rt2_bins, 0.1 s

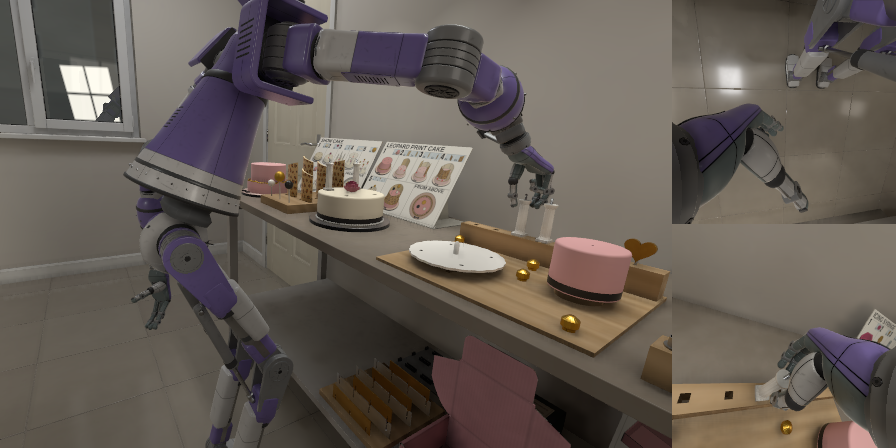R 577 -443 947, -1 0 -100, 88 -48 -1, 38, tips 15 20 125, 24 73 125, 6 73 125, -10 40 66. L -192 225 534, -69 -61 -40, -40 -14 90, 96, tips 15 12 123, 21 -106 124, 4 -106 125, -13 -107 122. Base. Camera -303 -889 1079, 56 79 -24, 82 -57 6

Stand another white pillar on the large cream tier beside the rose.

0 128 128 125 128 128 128 153 128 128 128 128 128 128 128 128 128 128 128 128 128 128 128 128 128 128 0 128 128 128 128 128 128 128 128 128 128 128 128 128 128 128
